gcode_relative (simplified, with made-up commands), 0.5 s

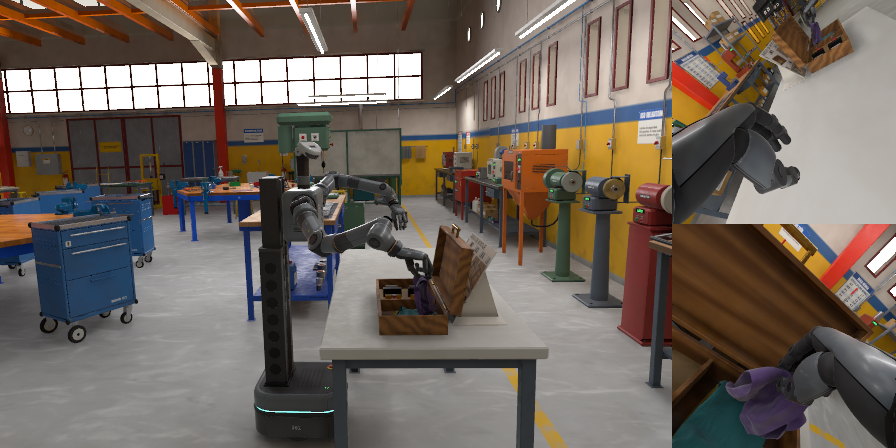R 577 -704 968, 29 0 -96, 96 0 29, 0, tips 16 42 122, 24 57 124, 6 55 123, -14 43 56. L 528 272 995, 9 -15 -98, -49 85 -17, 34, tips 17 -22 124, 26 -72 124, 6 -72 124, -13 -40 67. Base. Camera 440 -2445 1429, -9 98 -15, 100 9 -3

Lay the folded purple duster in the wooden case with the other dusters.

T1 G91 G1 X-27.6 Y-0.6 Z-23.6 A-0.1 B3.4 C0.4 S0.0
T2 G91 G1 X0.0 Y0.0 Z0.0 A0.0 B0.0 C0.0 S34.2
